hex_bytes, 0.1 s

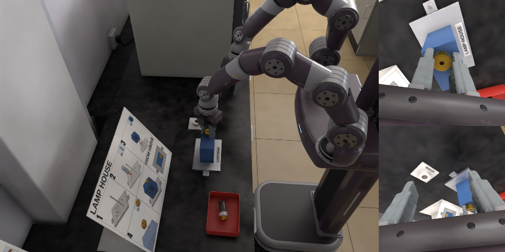R 124 878 1003, -24 93 -28, 75 0 -66, 78. L 33 929 804, 0 100 0, 79 0 -62, 26. Base. Camera 1047, -3 74 67, 100 4 0

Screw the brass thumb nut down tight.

8008008008008008002B28007FF8007F57FEAE2FF5800800800
